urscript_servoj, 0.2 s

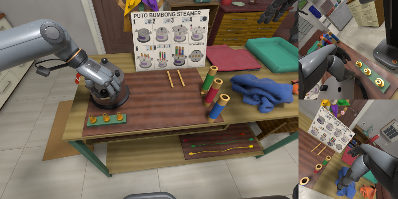R joints 50 122 -26 119 110 -66 29, 493 -381 1162, 0 0 -100, 100 0 0, 96, tips 17 -13 122, 29 106 123, 6 107 125, -18 107 121. L joints 67 78 -57 118 125 -69 -55, 466 134 948, 1 1 -100, 26 96 1, 39, tips 17 -19 123, 26 -74 124, 6 -74 124, -15 -74 121. Torso joints 576. Camera 125 -5 1326, 64 -4 -77, -6 -100 0
servoj([0.8742, 2.1210, -0.4547, 2.0820, 1.9136, -1.1573, 0.5099]) # right
rq_move(0) # right
set_thumb([0.017, -0.013, 0.122]) # right
set_index([0.029, 0.106, 0.123]) # right
set_middle([0.006, 0.107, 0.125]) # right
set_ring([-0.018, 0.107, 0.121]) # right
servoj([1.1703, 1.3604, -0.9935, 2.0647, 2.1814, -1.2066, -0.9581]) # left
rq_move(152) # left
set_thumb([0.017, -0.019, 0.123]) # left
set_index([0.026, -0.074, 0.124]) # left
set_middle([0.006, -0.074, 0.124]) # left
set_ring([-0.015, -0.074, 0.121]) # left
set_torso([0.576])

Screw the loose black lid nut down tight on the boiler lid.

servoj([0.8732, 2.1197, -0.4561, 2.0794, 1.9128, -1.1564, 0.5077]) # right
servoj([1.1707, 1.3241, -0.9905, 1.9677, 2.1833, -1.2576, -1.0074]) # left
rq_move(148) # left
set_index([0.026, -0.075, 0.124]) # left
set_middle([0.006, -0.075, 0.124]) # left
set_ring([-0.015, -0.075, 0.121]) # left
